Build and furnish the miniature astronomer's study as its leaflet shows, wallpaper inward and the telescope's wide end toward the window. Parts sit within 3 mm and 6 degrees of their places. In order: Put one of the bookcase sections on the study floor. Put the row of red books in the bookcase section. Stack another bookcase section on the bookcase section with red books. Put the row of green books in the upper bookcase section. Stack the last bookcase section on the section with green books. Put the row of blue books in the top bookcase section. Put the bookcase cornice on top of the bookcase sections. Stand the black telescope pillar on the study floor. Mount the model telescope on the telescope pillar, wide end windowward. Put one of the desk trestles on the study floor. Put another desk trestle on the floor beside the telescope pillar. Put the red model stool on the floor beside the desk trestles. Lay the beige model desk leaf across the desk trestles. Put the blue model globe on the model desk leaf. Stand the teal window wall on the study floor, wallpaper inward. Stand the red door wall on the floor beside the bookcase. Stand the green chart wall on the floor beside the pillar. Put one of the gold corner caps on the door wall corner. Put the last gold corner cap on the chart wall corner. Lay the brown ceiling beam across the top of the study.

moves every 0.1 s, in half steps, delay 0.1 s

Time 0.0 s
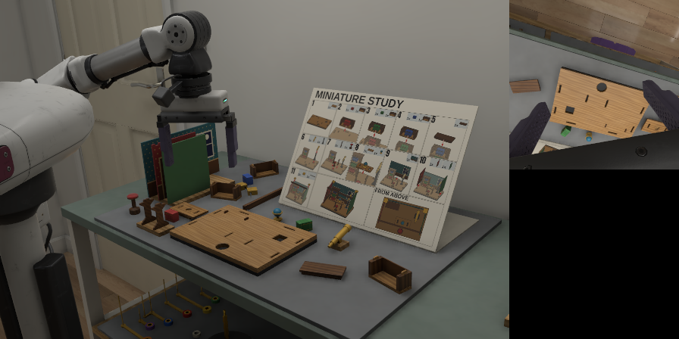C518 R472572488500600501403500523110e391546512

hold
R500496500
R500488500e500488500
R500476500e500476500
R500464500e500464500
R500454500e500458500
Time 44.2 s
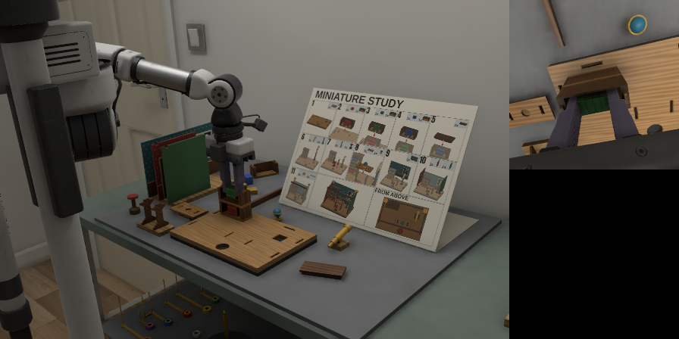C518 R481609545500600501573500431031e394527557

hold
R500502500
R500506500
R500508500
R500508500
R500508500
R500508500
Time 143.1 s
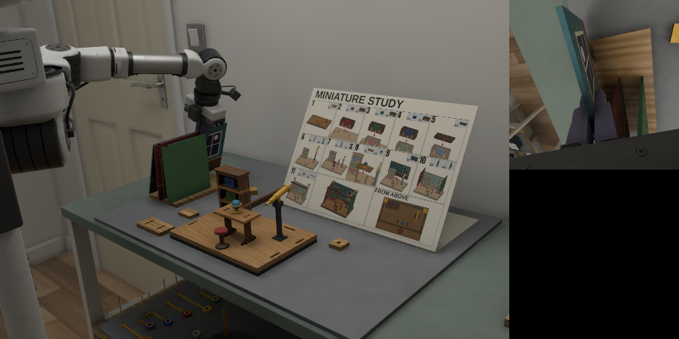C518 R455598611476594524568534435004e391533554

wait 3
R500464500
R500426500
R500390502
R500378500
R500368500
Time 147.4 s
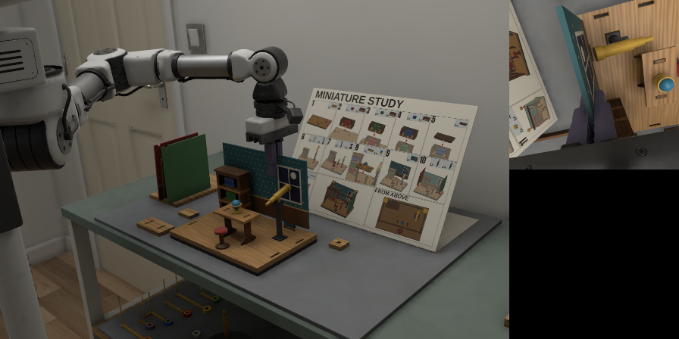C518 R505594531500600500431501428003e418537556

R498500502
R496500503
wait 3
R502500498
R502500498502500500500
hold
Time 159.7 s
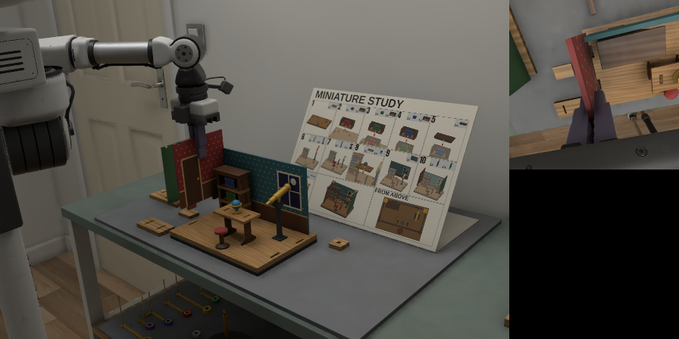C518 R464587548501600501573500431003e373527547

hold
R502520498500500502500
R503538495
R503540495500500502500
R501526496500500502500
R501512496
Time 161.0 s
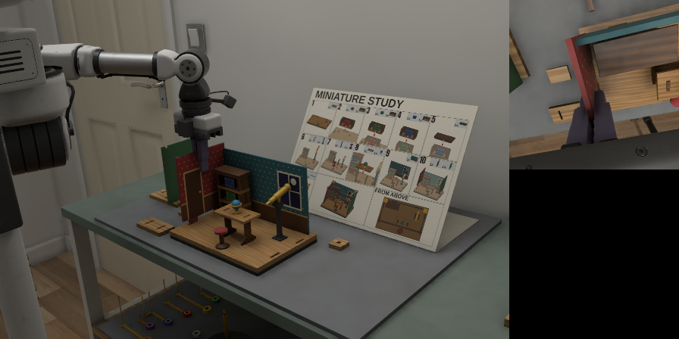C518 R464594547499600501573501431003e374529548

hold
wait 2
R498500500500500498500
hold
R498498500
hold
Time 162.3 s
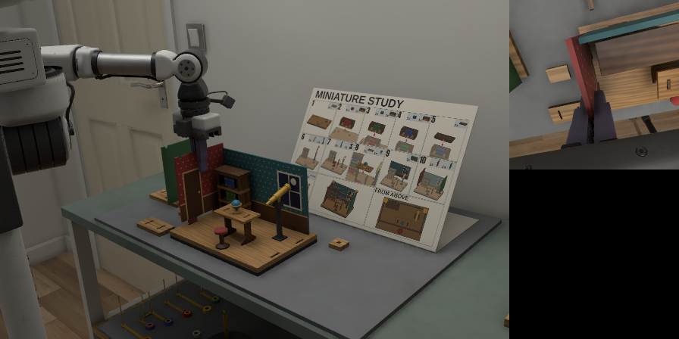C518 R463595547500600499573500431003e373530548

R500506502
R500508502
R500512502
R502516502
R500512500
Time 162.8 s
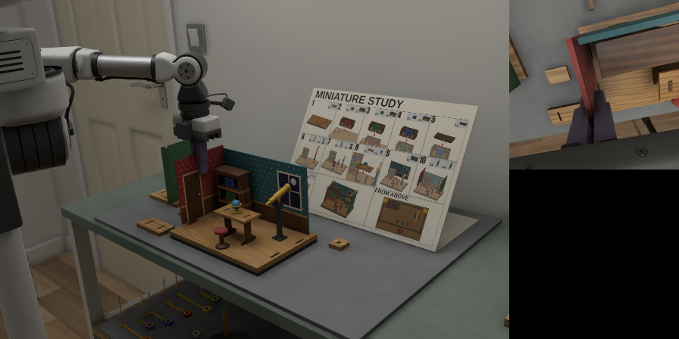C518 R463596547500600499573499431003e373531548

R500506500
hold
hold
R500504500500500500510
R500504500500500500505
hold
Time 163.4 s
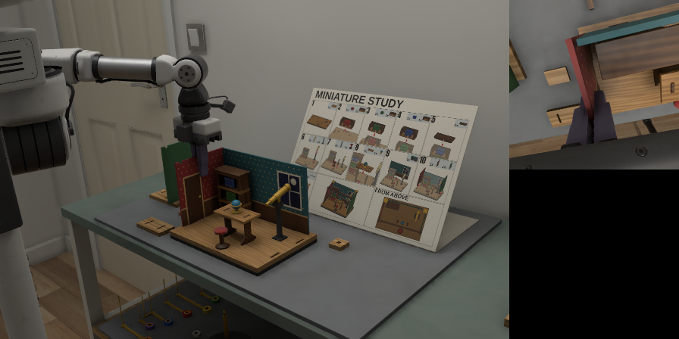C518 R464597547500600500573499431003e373531548

R500504502
hold
hold
hold
hold
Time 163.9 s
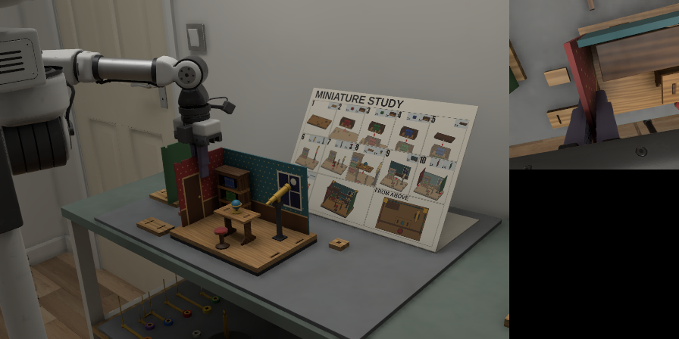C518 R464598547500600500573499431006e373532548

R500470500
R500436500500500500522
R500404502
R500390500
R500382500
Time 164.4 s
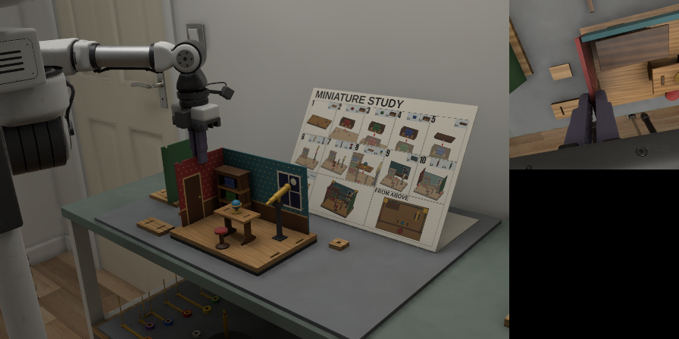C518 R464587547500600500573499431006e373526547

R497384507e502456486
R485414537
R473450573
R463490601
R460512609
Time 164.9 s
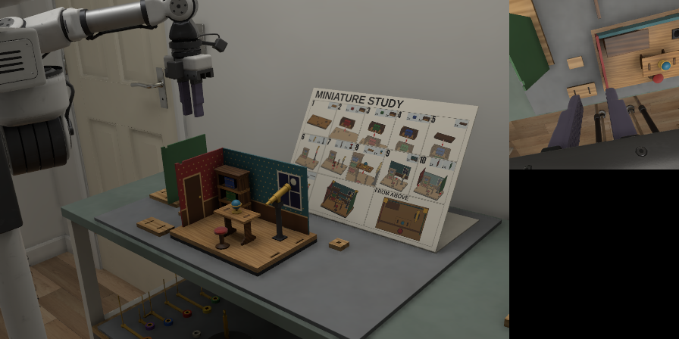C518 R461563554500600500573499432028e372518543

R459524614502500502500
R460530611
R464550597
R473568575
R484574543
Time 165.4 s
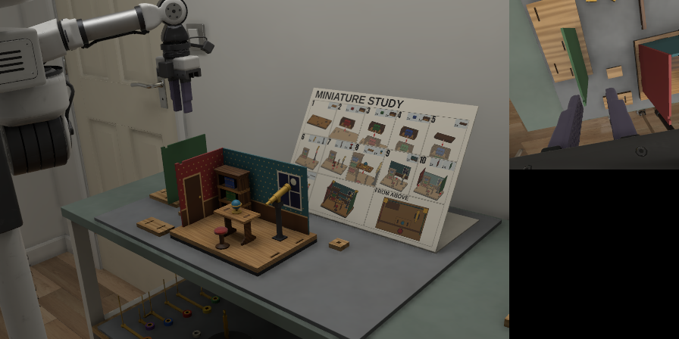C518 R451569581500600500573500431028e369524545

R495566517
R500542502
R500518500
hold
hold
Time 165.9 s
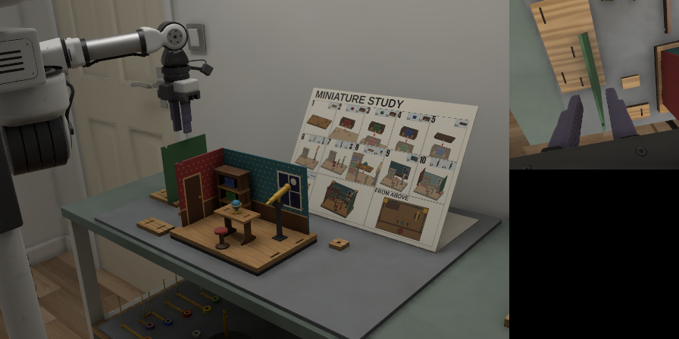C518 R449582586499600500573501431028e369531546

hold
R500520500
R500540500
R500554500
R500556500
R500554500
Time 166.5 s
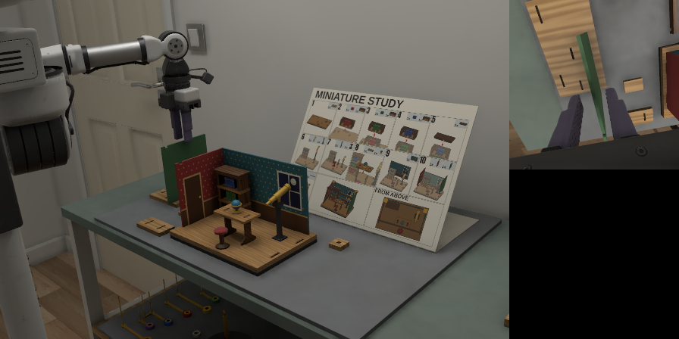C518 R448589587499600500573501431028e368534546

R500548500
R500534500
R500522500
hold
hold
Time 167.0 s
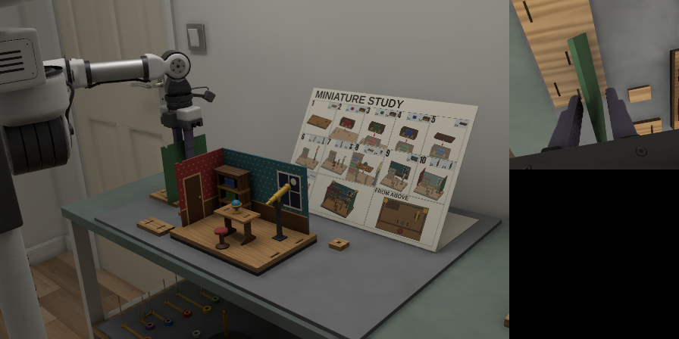C518 R448599587499600500573501431028e368539547

R500500500
R500500500500500500471
hold
hold
hold
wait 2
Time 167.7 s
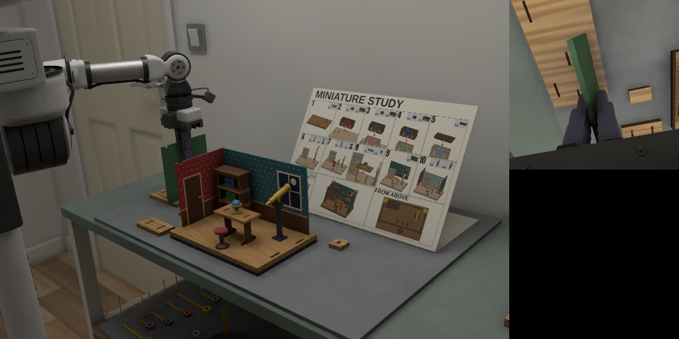C518 R448599587500600500573501431004e368539547

hold
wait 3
R500468500
R500434500
R500400500
R500384500e509448495
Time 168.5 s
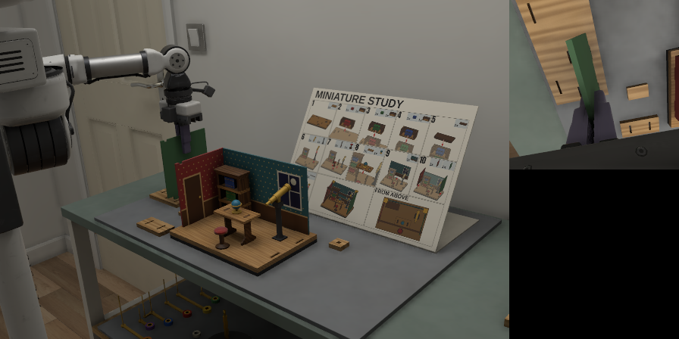C518 R449595587500600500573501431003e368536546

R503374495e513446494
R506374489
R518380473
R532390457
R549416434
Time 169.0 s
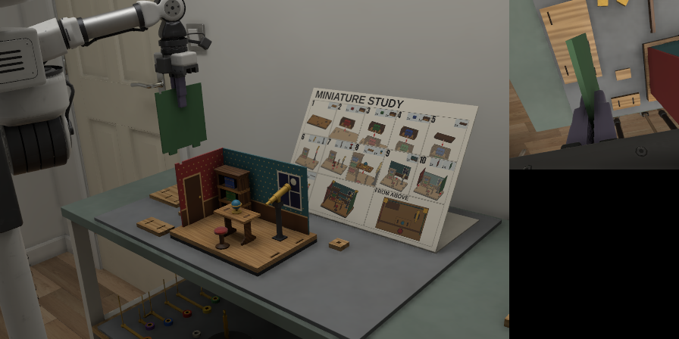C518 R450563584500600501573501432003e371522545

R562440418
R570460404
R572470400
R573476398
R574476400
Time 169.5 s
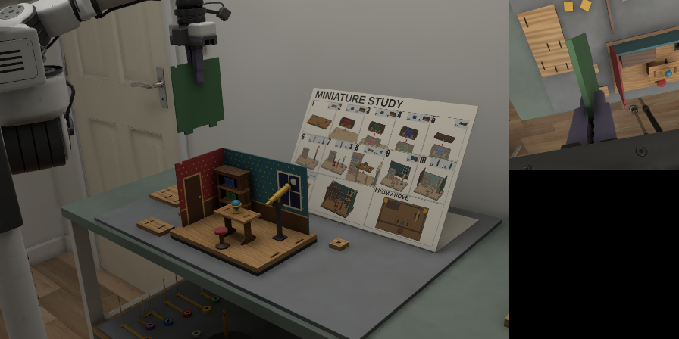C518 R466547563500600501573501432003e380510544

R575476397e568478506
R573476398e577496514
R574476400e582492510
R574476400e590494506
R573474398e597494501
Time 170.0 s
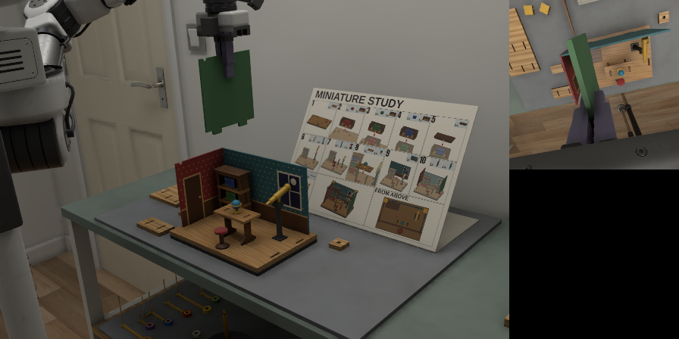C518 R485541538500600501573501432003e398506545

R573476398e600486491
R576478399e605492486
R574482400e608498481
R570508404e598502479
R562540416
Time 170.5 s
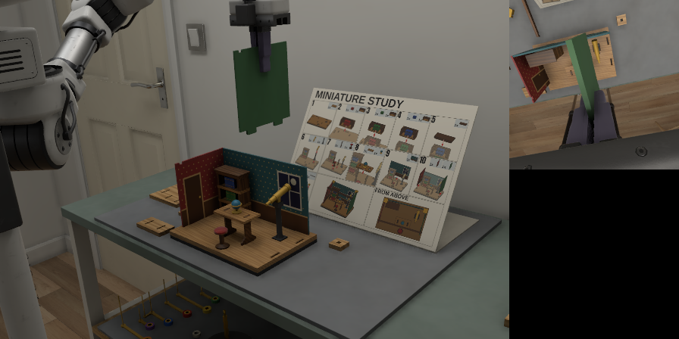C518 R502536514500600501573500432003e424504543

R538580446500500500500
R517610477
R498626500
R491628509
R491624509
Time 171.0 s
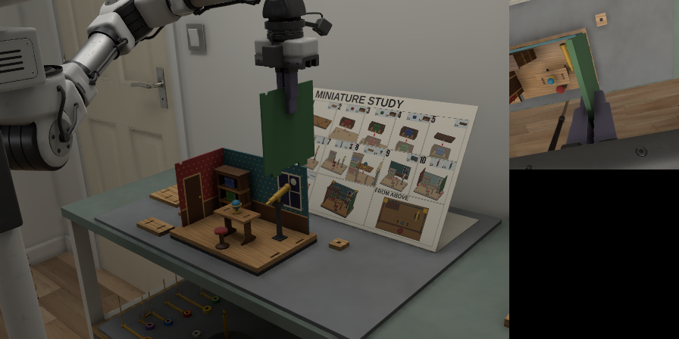C518 R513556500500600501573501432003e435509543

R491620507e496558525
R491604507
R493584507
R497548505
R498520500
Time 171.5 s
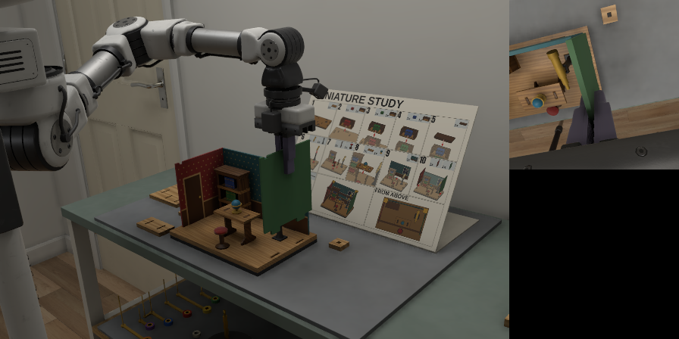C518 R511584502500600501573501431003e434522549

hold
hold
hold
R500518502
R499538504
R499540504
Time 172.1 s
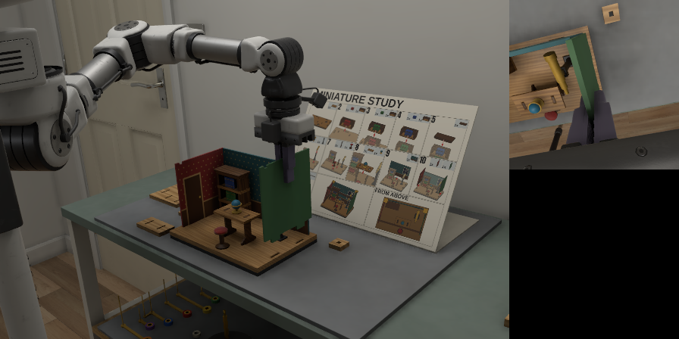C518 R510587502500600501573501431003e434524549

R499526504
R498512502
hold
hold
hold
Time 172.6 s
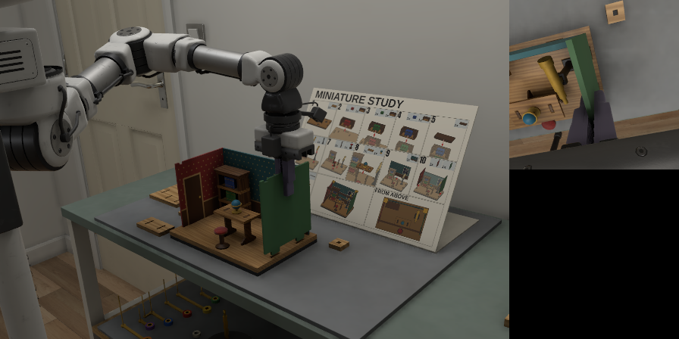C518 R510594503500600501573501431003e434527550

hold
R498500498
hold
hold
R500500500
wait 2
R500504500
R500508500
R500510500
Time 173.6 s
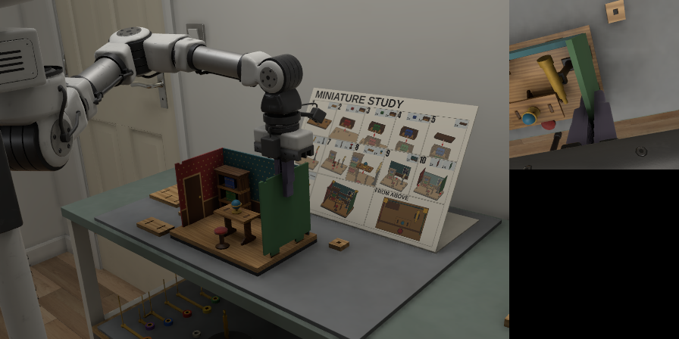C518 R510595503500600501573501431003e434527550

R500508502
R500506502
R500506502
R500508500
R500508500
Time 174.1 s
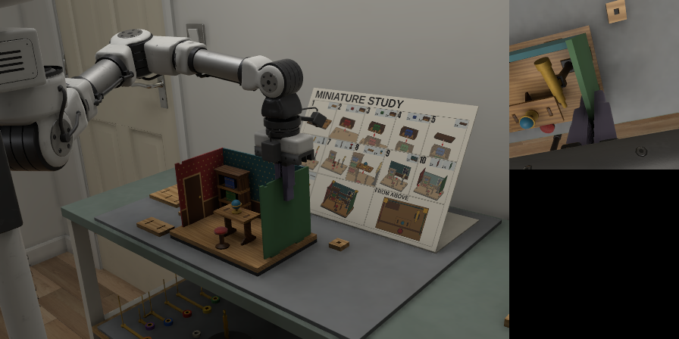C518 R510597503500600500573500431003e434528551

hold
hold
R500504500500500500510
R500504500500500500505
hold
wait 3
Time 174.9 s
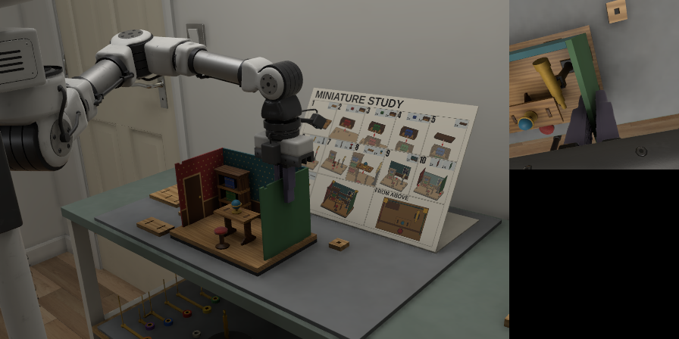C518 R510598503500600501573501431006e434528551

hold
hold
R500468500
R500432500500500500536
R500398500
R500382500
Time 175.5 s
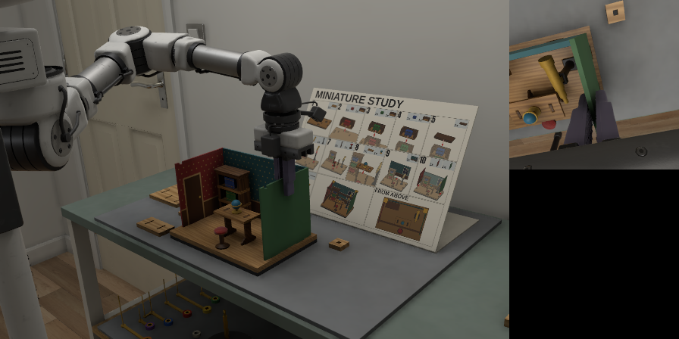C518 R510592503500600501573501431006e433525550

R499374506
R497384519e482458489
R486432557500494500500e464486503
R478486596500488500500
R474528619500478502500
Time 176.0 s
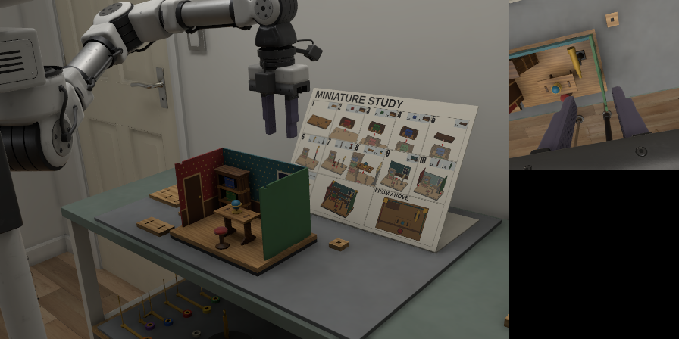C518 R509564507501600501574500432042e428514548

R472544620500472502500
R473548617500466500500
R473548617500462500500
R473546617500460500500
R473548617502460500500
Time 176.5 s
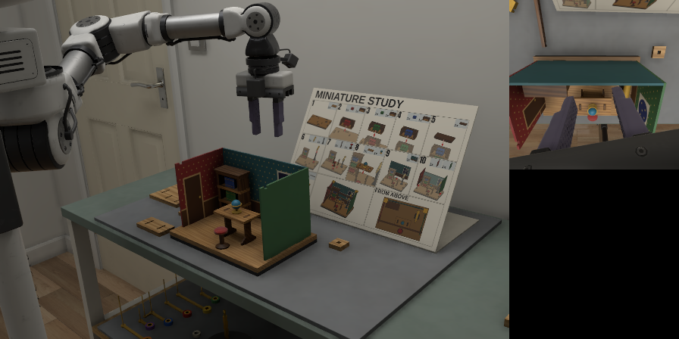C518 R502573534500600500587500450042e413520552

R473548617502460500500
R473548615502460500500
R471548618500460500500
R473550615500462500500
R476564605502464500500
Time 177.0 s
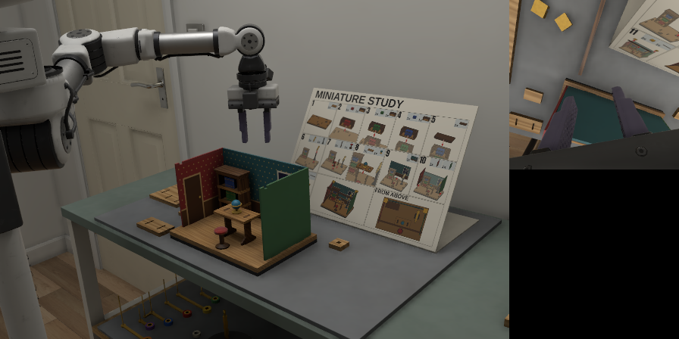C518 R495585564499600501599501483042e405527554

R481582588502468500500
R487602563502474500500
R492612538502482500500e505564509
R496600517502490500500
R501578506
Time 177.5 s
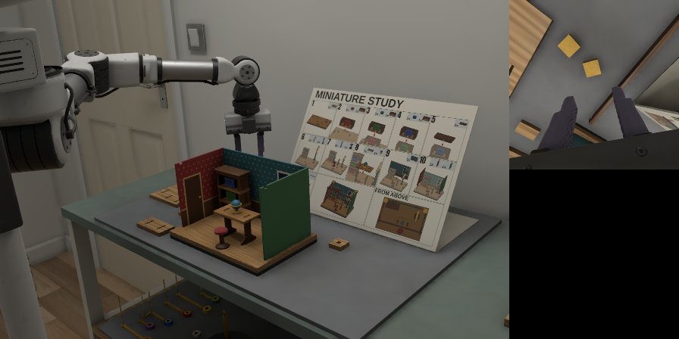C518 R489608587499600501599501512042e406539556

R502544500
R502520498
hold
hold
hold
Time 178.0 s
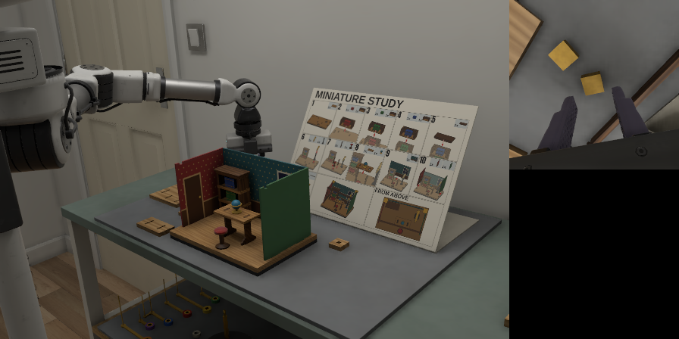C518 R489619588499600501599500514042e406545557

R500512500
R500526500
R500534500
R500532500
R498524500
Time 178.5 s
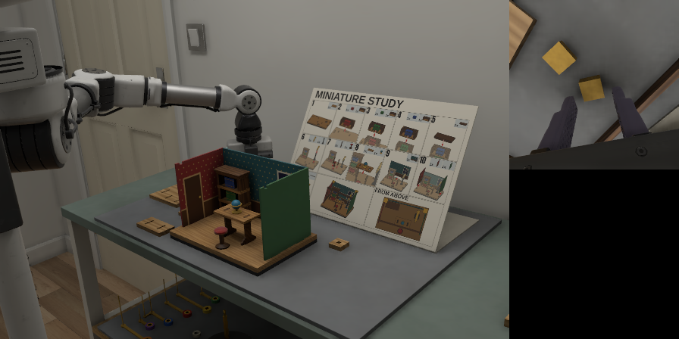C518 R489623588499600501599500514042e407547557

R500518500
hold
hold
hold
R498500500500498500460
R498500500500498500460
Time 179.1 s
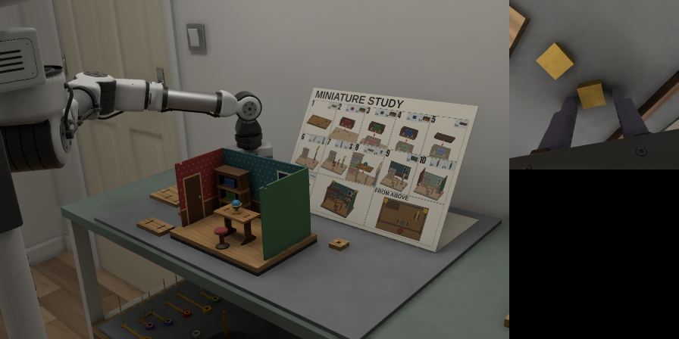C518 R489627588499600501599500514042e407549557

R500500500500500500460
hold
hold
R500500500500500500467
hold
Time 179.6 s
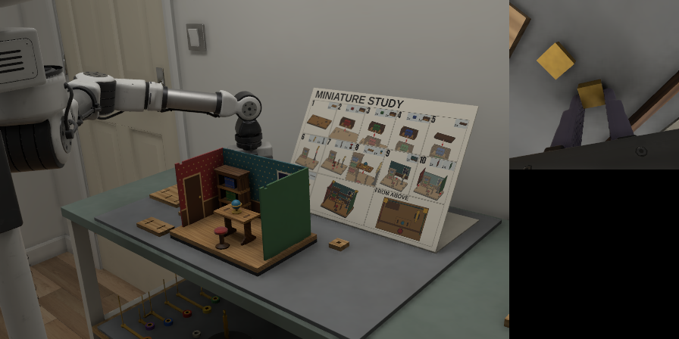C518 R489627588499600501599500514024e407549557

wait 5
R500470500
R500438498500504500500
R497404496500516500500
R494390487500532500500
R488386472500546500500
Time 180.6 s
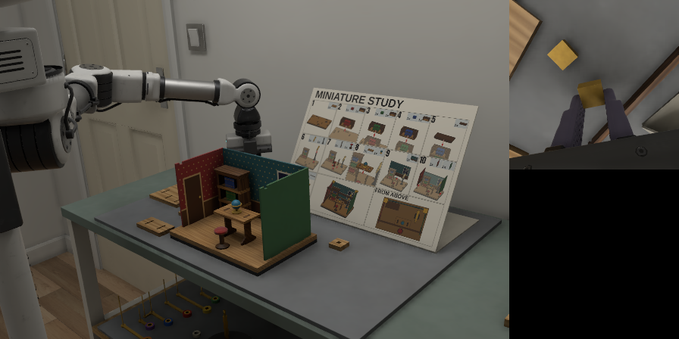C518 R489616588500600501600500510024e405543557

R477394453500556500500
R468404434498562500500
R462412421498562500500
R459418415498562502500
R459424415498560502500
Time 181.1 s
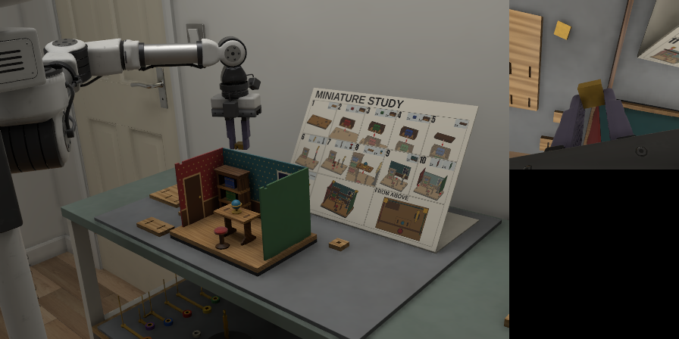C518 R483590575500600502593500463024e395529554

R459440415498548500500
R462464423498534500500e455490487
R474506449498520500500
R491540479
R499540496
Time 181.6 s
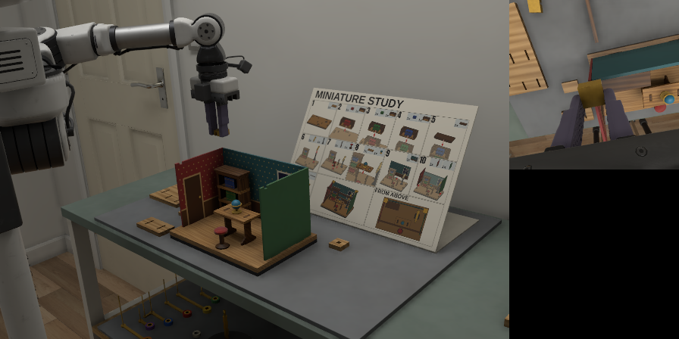C518 R474578556500600502573501432024e384524550

R502520500
hold
hold
hold
hold
R500504500
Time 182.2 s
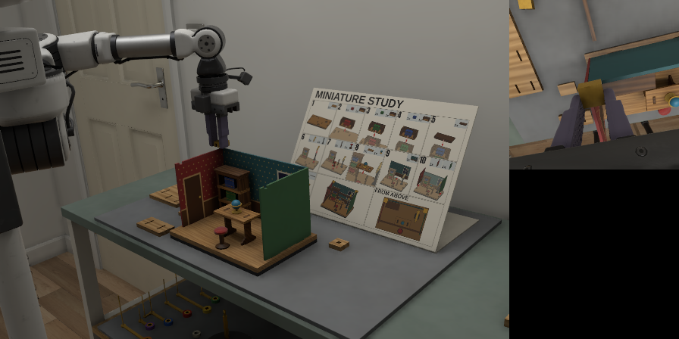C518 R474584555500600501572500431024e384527551

R500508502500500502500
R500510502
R500510502
R500510500
R500512500
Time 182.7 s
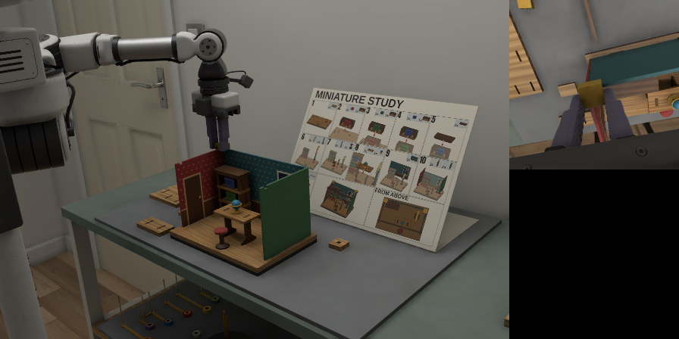C518 R474585555499600501573501431024e384527551

R500512500
R500510498
R500506498
hold
hold
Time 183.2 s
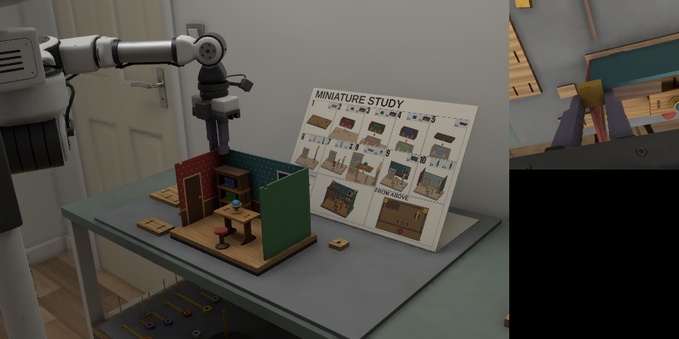C518 R474587555499600501572501431024e384528551

R500500500
hold
hold
hold
R500500500500500500513
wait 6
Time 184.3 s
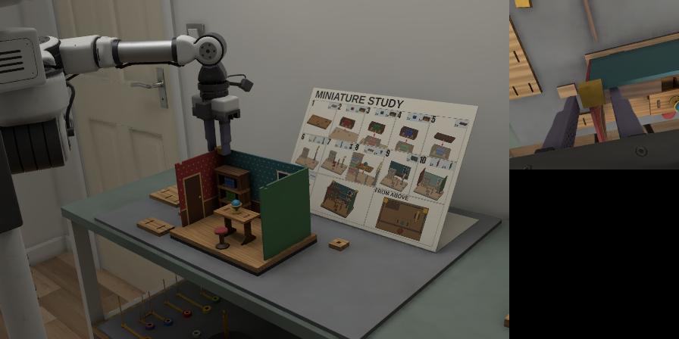C518 R474587555499600501572501431037e384528551

hold
R500472500
R501446504500498500506
R506440527500490500500
R512460555500478500500
R518500578500456500500
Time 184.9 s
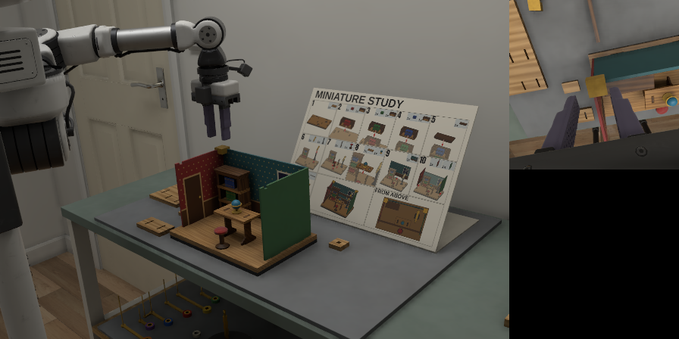C518 R474578559499600501576501435037e385524550

R520536588500438500500
R518554590500426500500
R518554590502424500500
R519554586502422500500
R519556586502422500500
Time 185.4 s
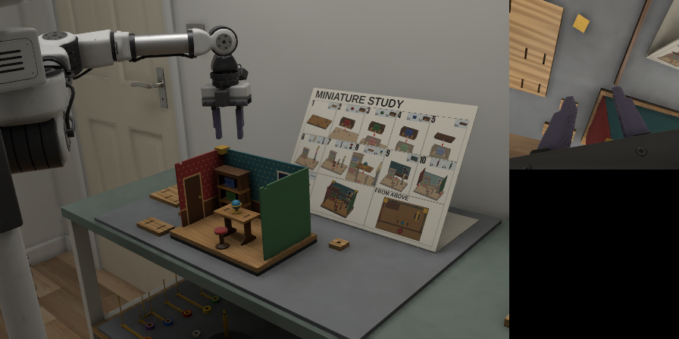C518 R479587581499600500599501486043e392526553

R518564578502422500500
R515574569502424500500
R511592547502434500500
R507604529502446500500
R504596512502466500500
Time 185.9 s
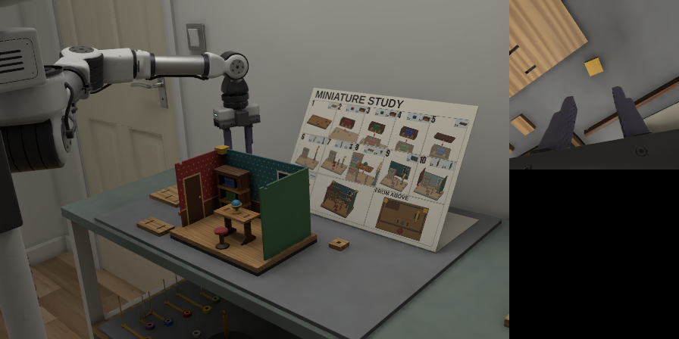C518 R482603597499600500590501543043e403535556

R501574504e503542504
R500542500502496498500
hold
R500502500500500500500
hold
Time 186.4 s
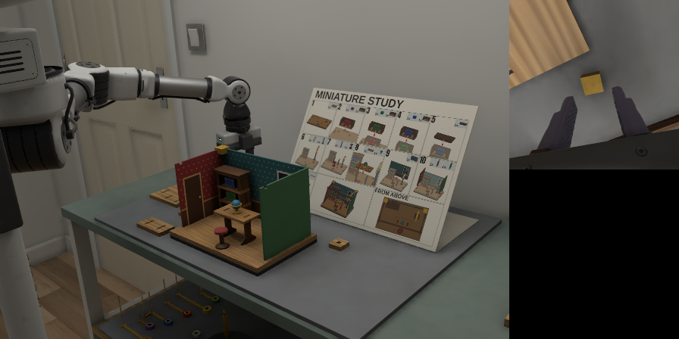C518 R483619598500600501582499557043e404543557

hold
hold
R500512500
R498526500
R498536500
R500534500
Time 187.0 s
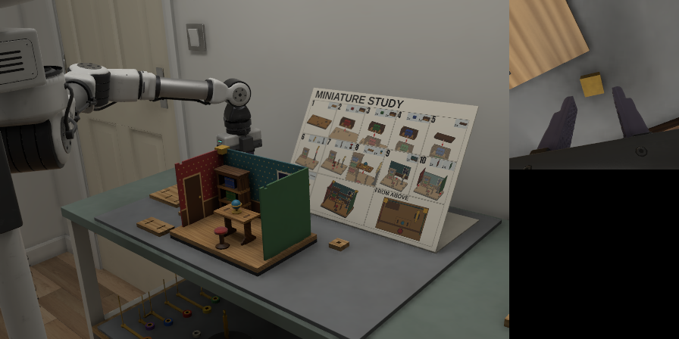C518 R483621598499600501583500556043e404545557

R502526500
R500516500500498500500
R500508500
hold
hold
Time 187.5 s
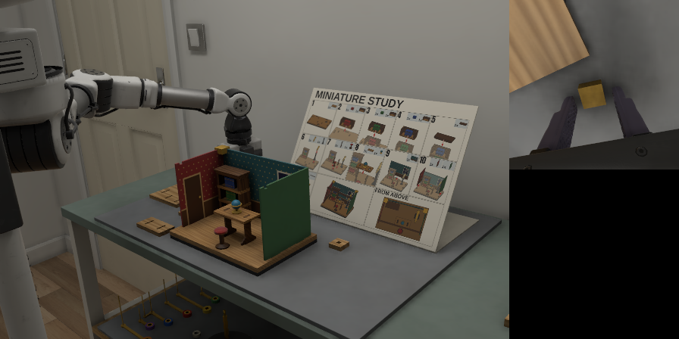C518 R482627598499600501582500557043e405548557

R500500500500500500460
R500500500500500500460
R500500500500500500460
R500500500500500500462
hold
hold
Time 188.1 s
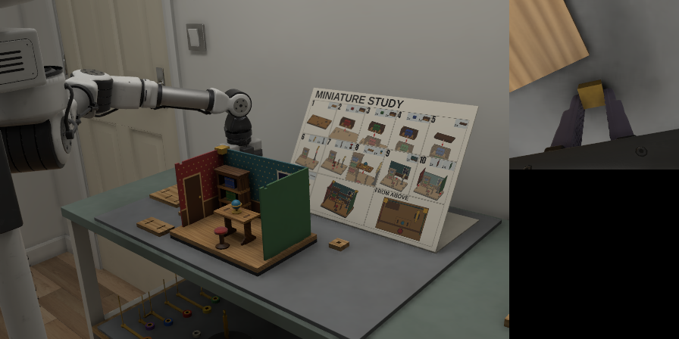C518 R482627598499600501582500557024e405548557

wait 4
R500468500500502500500
R501432496
R506398485500510500500
R512388470500520500500
R524396444500534500500
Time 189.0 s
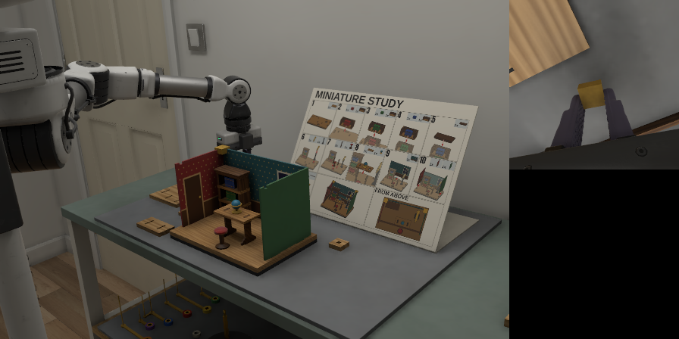C518 R483618598500600501583500556024e404541557

R534414418498546500500
R541436397498554502500
R546448388498558500500
R549456383500560500500
R547458384500560500500
